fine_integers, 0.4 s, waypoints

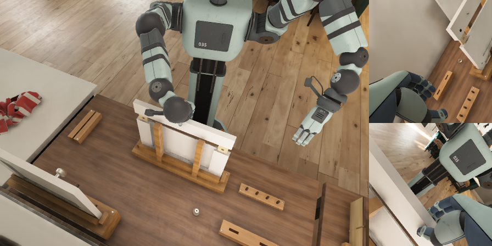R 503 -61 346, 0 -1 -100, -99 17 0, 13, tips 12 25 104, 18 51 106, 4 51 105, -11 50 102. L 503 331 368, -1 -1 -100, -87 50 0, 35, tips 13 -16 104, 17 -63 105, 3 -63 106, -10 -63 102. Base. Camera 982 3 1007, -58 -6 -81, -16 99 4
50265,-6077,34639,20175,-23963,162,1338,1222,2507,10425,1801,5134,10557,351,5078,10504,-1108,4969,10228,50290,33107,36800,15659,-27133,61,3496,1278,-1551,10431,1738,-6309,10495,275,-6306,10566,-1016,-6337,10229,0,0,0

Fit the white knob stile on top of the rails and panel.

50433,-6078,34443,20048,-24062,240,38,1508,6725,7871,1656,2503,9151,396,3911,9918,-991,4150,9894,50284,33087,36810,15659,-27135,52,3492,1270,-1514,10433,1734,-6303,10497,278,-6312,10563,-1062,-6345,10230,6,5,-1
